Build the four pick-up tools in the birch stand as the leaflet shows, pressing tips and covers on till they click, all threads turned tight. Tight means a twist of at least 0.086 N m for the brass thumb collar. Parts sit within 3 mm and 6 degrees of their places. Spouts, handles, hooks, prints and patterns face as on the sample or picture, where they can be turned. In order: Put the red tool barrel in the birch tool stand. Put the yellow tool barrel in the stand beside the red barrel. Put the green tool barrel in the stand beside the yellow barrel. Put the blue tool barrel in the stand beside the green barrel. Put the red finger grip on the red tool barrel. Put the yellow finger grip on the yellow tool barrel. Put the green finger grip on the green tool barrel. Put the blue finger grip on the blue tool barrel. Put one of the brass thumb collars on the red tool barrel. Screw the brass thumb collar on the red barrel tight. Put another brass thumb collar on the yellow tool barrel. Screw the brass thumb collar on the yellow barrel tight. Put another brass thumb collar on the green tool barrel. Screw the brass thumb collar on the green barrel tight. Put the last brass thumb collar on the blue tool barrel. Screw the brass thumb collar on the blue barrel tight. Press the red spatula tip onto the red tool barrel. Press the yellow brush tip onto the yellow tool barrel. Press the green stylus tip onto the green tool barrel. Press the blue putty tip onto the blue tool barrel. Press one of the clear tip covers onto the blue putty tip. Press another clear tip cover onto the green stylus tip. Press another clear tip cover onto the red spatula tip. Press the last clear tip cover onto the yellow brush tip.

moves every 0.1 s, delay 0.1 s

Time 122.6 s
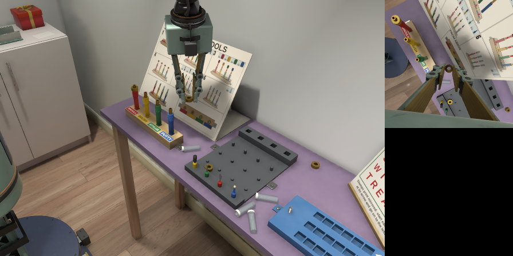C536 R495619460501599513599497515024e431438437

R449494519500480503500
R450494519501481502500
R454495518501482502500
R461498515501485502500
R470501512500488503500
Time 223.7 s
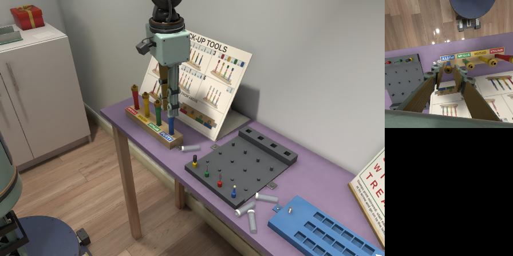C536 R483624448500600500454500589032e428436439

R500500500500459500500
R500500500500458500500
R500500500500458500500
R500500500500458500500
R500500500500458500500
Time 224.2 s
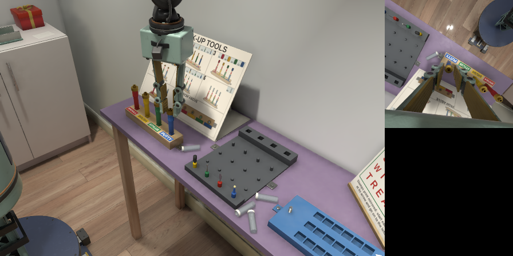C536 R484624448500600500406500534032e428436439

R500500500500458500500
R500500500500458500500
R500501500500458500500
R500500500500458500500
R500499500500458500500
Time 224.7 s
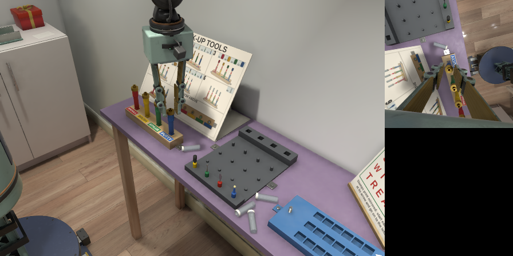C536 R483625448500600500409500459032e428436439

R500500500500458500500
R500500500500458500500
R500500500500458500500
R500500500500458500500
R500500500500458500500
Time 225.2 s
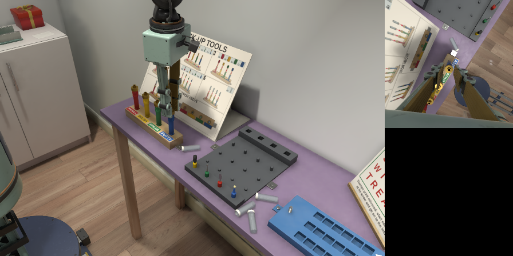C536 R483624448500600500462500407032e428436439

R500500500500458500500
R500500500500458500500
R500500500500458500500
R500500500500458500500
R500500500500458500500
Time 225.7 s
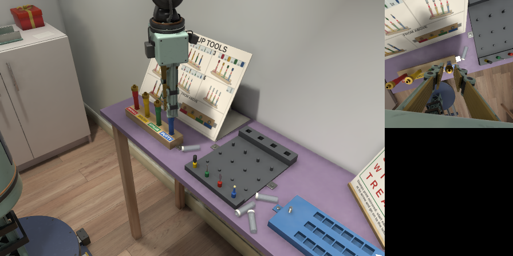C536 R484624448500600500537500407032e428436439

R500500500500458500500
R500500500500459500500
R500500500500459500500
R500500500500458500500
R500500500500458500500
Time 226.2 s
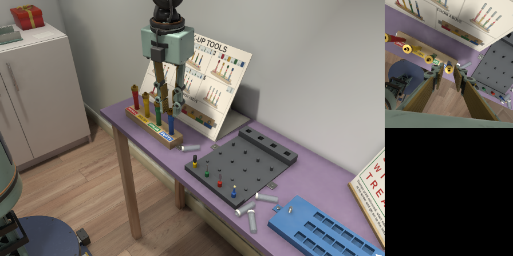C536 R484624448500600500591500459032e428436439

R500500500500458500500
R500500500500458500500
R500500500500458500500
R500500500500458500500
R500500500500458500500
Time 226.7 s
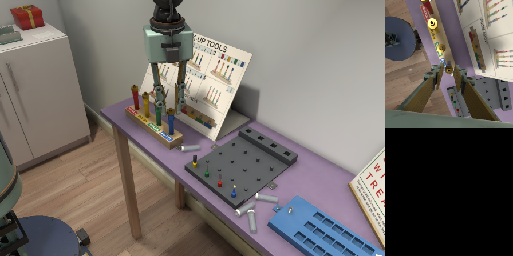C536 R484624448500600500594501534032e428436439

R500500500500458500500
R500500500500458500500
R500500500500458500500
R500500500500458500500
R500500500500458500500
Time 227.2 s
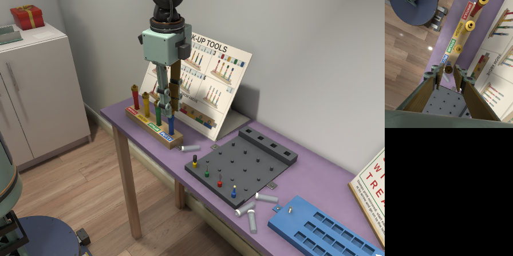C536 R484624448500600499544501590032e428436439

R500500500500466500500
R500500500500482500500
hold
hold
R500500500500501500469
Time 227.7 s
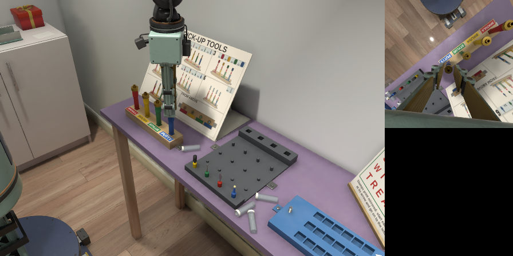C536 R484624449500600499507501600032e428436439

hold
hold
hold
hold
hold
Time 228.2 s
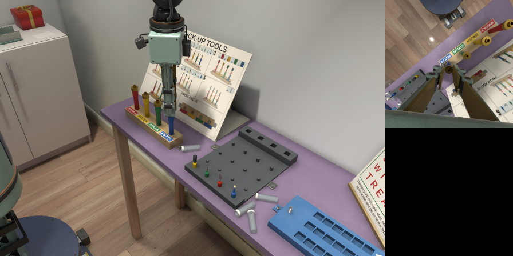C536 R484624449500600499507501600023e428436439

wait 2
R500500500500516500500
R500500500500533500500
R500501500500542500500
R500501500500542500500
R500500500500542500500
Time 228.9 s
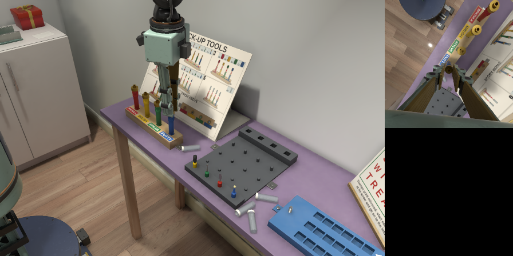C536 R484624449500600499544501590023e428436439

R499500500501542500500
R499500500501542500500
R500500500500542500500
R500500500500542501500
R500501500500542501500
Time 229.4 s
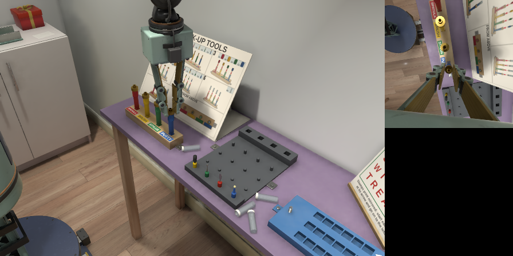C536 R483624448501600500594499534023e428436439

R500500500500542500500
R500500500500542500500
R500500500500542501500
R500500500500542501500
R499500500500542501500
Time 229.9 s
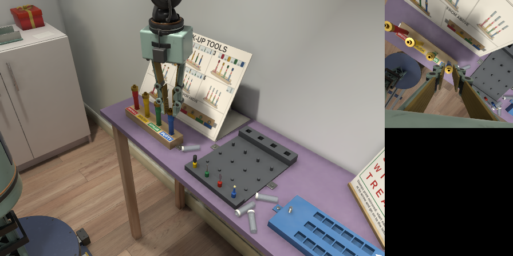C536 R484624448500600500591500459023e428436439

R499500500500541500500
R499500500501541500500
R500500500501542500500
R500500500501542501500
R500500501501542501500
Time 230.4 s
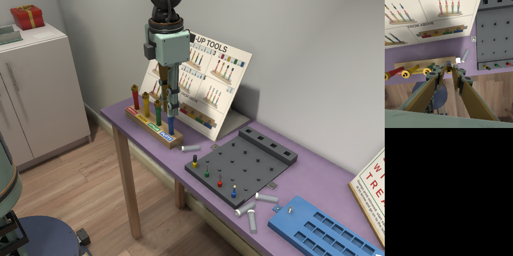C536 R483625448501600500538500408023e428436439

R500500501500542500500
R500500501500542500500
R500500500501542500500
R500501500501542500500
R500500500501542500500
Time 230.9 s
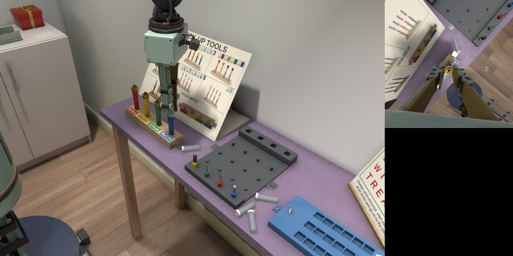C536 R483625448500600499464500407023e428436439

R500500501500542500500
R500500500500542500500
R500500500500541500500
R500500500501542500500
R500500500501542500500
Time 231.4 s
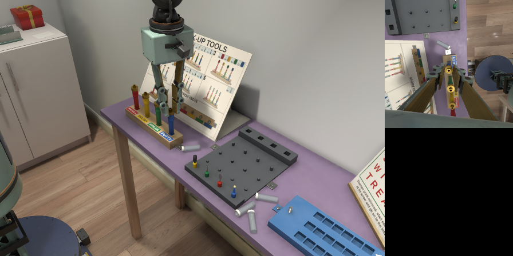C536 R483625448500600499409500458023e428436439

R500500500500542500500
R500500500500542500500
R500500500500542500500
R500500500500542500500
R500500500500542500500
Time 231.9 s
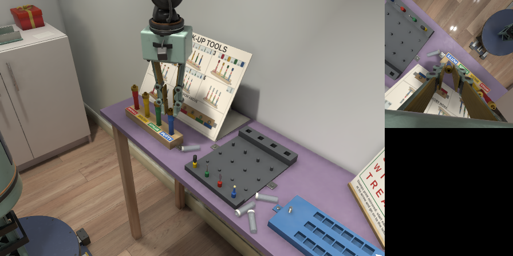C536 R484625448500600500405500533023e428436439

R500500500500542500500
R500500500500541500500
R500500500500536500510
R500500500500521500508
hold
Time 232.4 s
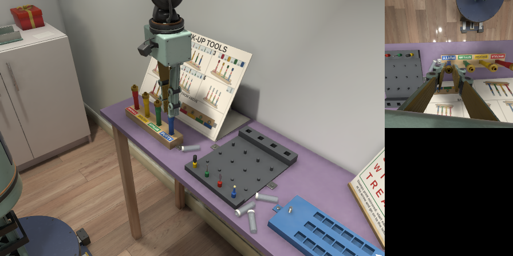C536 R484625448500600500452501588023e428436439

R500500500500501500500
hold
hold
R500500500500495500500
R500500500500480501500
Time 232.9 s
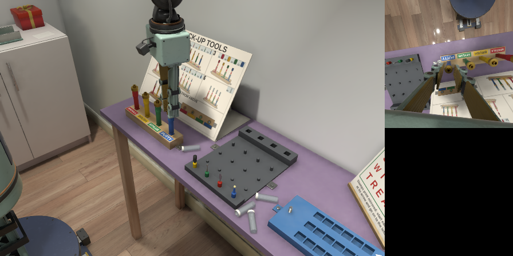C536 R484625448500600500458501591032e428436439

R500500500500465501500
R500500500500459500500
R499500500500459500500
R499500500500459500500
R500500500500458500500
